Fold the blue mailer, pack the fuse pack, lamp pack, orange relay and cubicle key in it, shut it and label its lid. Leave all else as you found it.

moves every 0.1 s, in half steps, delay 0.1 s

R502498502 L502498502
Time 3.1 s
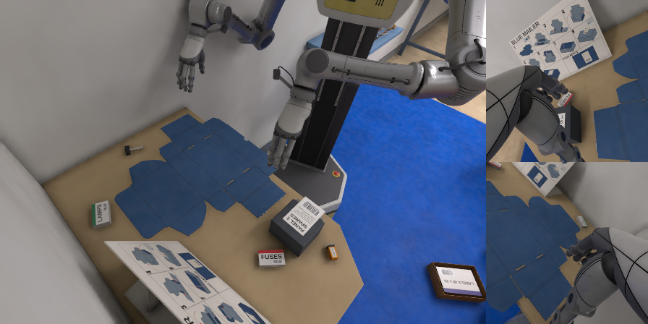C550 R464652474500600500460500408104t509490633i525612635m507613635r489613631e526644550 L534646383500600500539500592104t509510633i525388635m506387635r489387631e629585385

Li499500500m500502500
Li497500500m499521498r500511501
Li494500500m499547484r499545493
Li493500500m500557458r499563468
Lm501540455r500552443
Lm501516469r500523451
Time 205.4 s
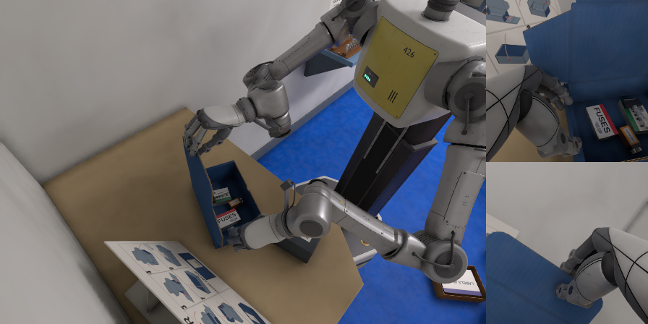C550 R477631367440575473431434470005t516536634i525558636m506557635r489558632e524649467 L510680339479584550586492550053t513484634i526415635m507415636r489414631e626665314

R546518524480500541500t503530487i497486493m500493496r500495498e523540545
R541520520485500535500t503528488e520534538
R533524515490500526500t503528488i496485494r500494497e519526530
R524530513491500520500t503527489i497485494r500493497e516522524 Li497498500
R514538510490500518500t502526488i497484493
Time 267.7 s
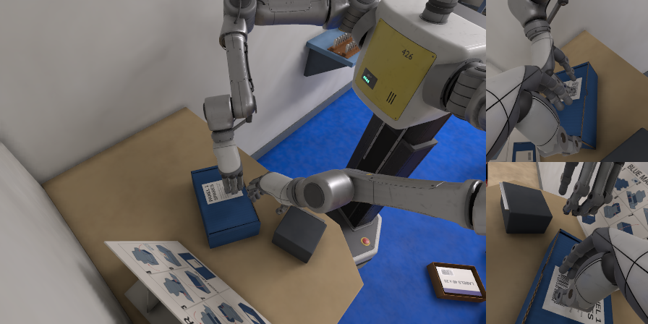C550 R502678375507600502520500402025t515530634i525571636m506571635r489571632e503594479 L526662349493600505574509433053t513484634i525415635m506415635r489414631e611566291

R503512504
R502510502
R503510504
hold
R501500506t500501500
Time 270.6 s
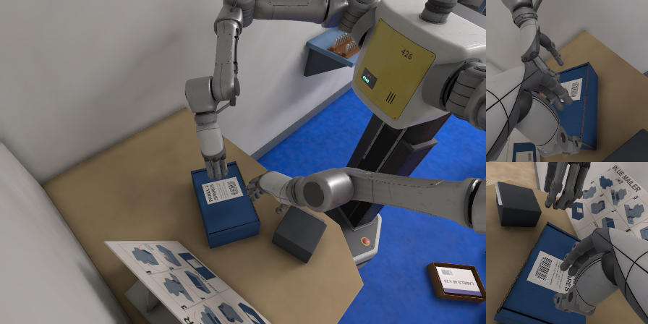C550 R491669380507600502520500402037t514524634i525577636m507577635r489578632e503591486 L526662349493600505574508433053t513484634i525415635m506415635r489414631e611566291

R520532457498502500500
R510538482
R504534497
R501526504
R502520502
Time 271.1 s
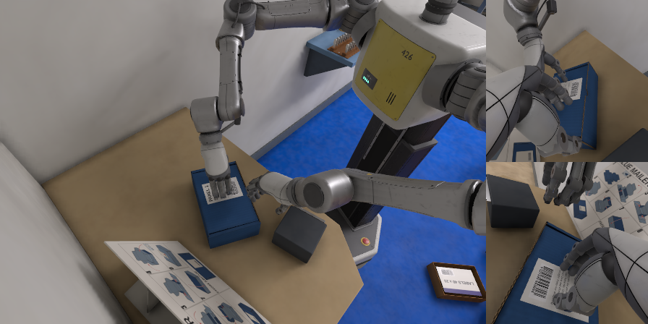C550 R494678372507600501518500402037t514524634i525577636m507577635r489578632e504597476 L526662349493600505574509433053t513484634i525415635m506415635r489414631e611567291

R504516501
R502512502
R503510504
R501510506m500502501
hold
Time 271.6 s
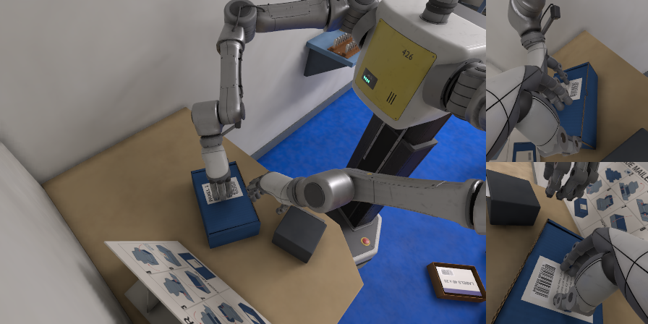C550 R494680372507600500518499402037t514523634i525577636m506576634r489578632e504599475 L526662349493600505574509433053t513484634i525415635m506415635r489414631e611567291

Rm500503502
hold
Rm500503502
Rt500501500
R501508506m500504502 L501496504t500501500i500499500m500499500r500499500
R501496506 L500478502t500502500i500498500m500498500r500498500e495476509
R501478506m500504503 L500460502i500499500m500499500r500499500e502462512
R503452506m500504502 L503448504t499503500i500497500m500497500r500497500e508460511
R505430509500502500500t500498500i500502500m500501500r500501500 L505448505t500501500i500499500m500499500r500499500e507470509
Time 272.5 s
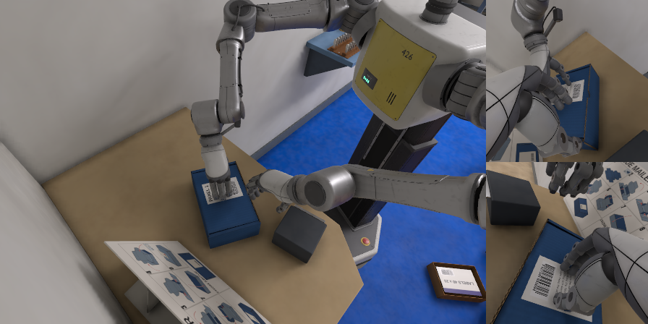C550 R493679372507600501518499402038t514524634i525577636m507579636r489578632e504598476 L525658349493600505574509433056t513485634i525413635m506413635r488413631e611563292

R510428529500508500500t499497500i500503500m500501499r500503500 L505450505t499504500i500496500m500496500r500496500e507472507
R514438551500512500500t500499500i500501500m500498499r500501500 L505458505e505476507
R513448563500516500500t499496500i500503500m500502499r500503500 L501472506
R516458564502516500500t500499500i500501499m500500499r500501500e505448560
R515462562502516500500t499496500i500504500m500504500r500504500e508450557
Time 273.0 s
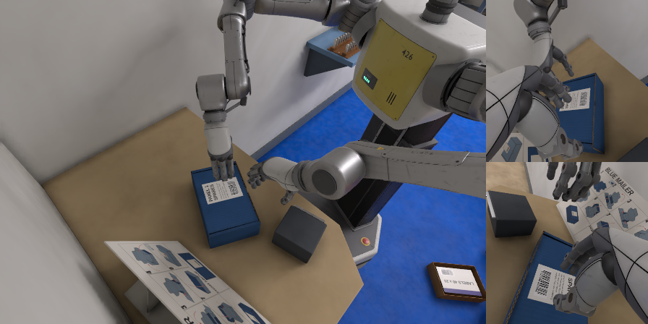C550 R496663380507600500511499401042t514522634i525580636m507580636r489581632e503584487 L526647349493600506574509433064t512489634i525409635m506409635r488409631e615556293

R517462560500516498500t500499500i500501500m500501500r500501500
R517462562500516498500t499496500i500504500m500504500r500503500
R517462562500514500500t500499500i500501500m500501500r500501500
R517466558500514500500t499496500i500504500m500504500r500504500
R514472551502512500500t499494500i500506500m500506500r500507500
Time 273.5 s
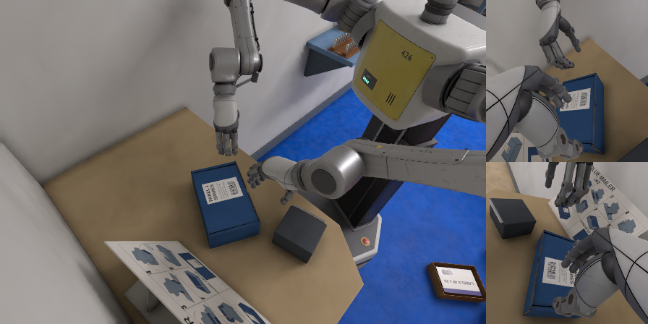C550 R500653396507600499496499400050t513518634i525584635m507584635r489584632e507573504 L526647349493600505574509433064t512489634i525409635m506409635r488409631e615556293

R509482531502508498500t499493500i500507500m500506500
Rm500504500
hold
hold
hold
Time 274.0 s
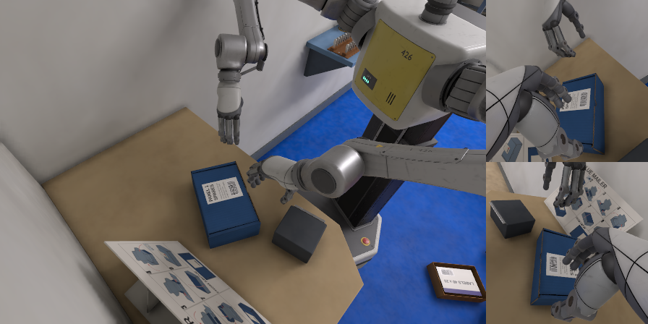C550 R501649403507600499490500400064t512511634i525591636m507591635r488591632e509570511 L526647349493600505574509433064t512489634i525409635m506409635r488409631e615556293

hold
hold
hold
hold
hold
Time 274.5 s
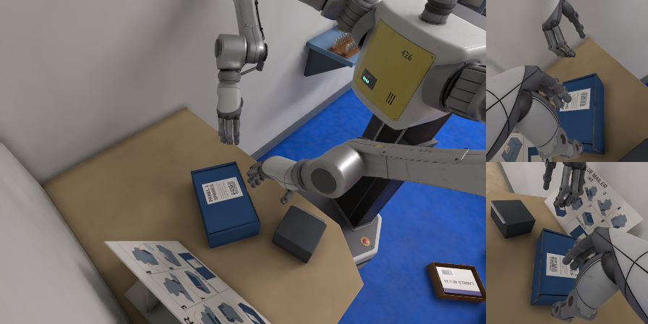C550 R501649403508600499490500400064t512511634i525591636m507591635r488591632e509570511 L526647349493600505574509433064t512489634i525409635m506409635r488409631e615556293

hold
hold
hold
hold
hold
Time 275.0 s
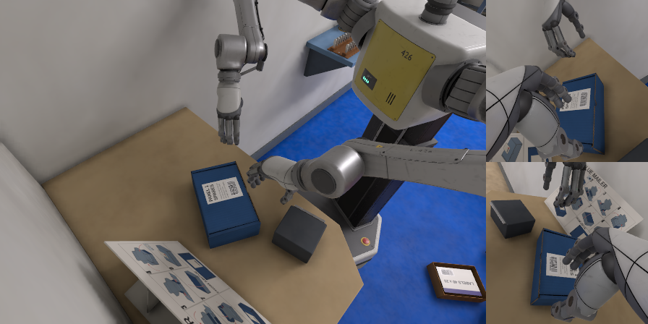C550 R501649403508600499490500400064t512511634i525591636m507591635r488591632e509570511 L526647349493600505574509433064t512489634i525409635m506409635r488409631e615556293

done
